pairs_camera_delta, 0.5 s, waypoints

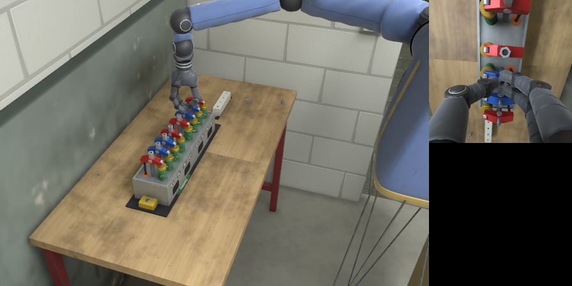R -118 -146 1805, -1 81 59, -95 -20 25, 1, tips 0 -14 176, 15 8 177, -15 11 178. Base. Camera 1162, 0 -80 -60

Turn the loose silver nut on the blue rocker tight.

position x=+1 y=-1 z=+1 rotation rx=-0.2 ry=+2.2 rz=+1.7 grip=-1 thumb thumb_x=+0 thumb_y=+2 thumb_z=-1 index index_x=+0 index_y=-2 index_z=-1 middle middle_x=+0 middle_y=-2 middle_z=-1 | base forward=+0 left=+0 turn_left=-0.1
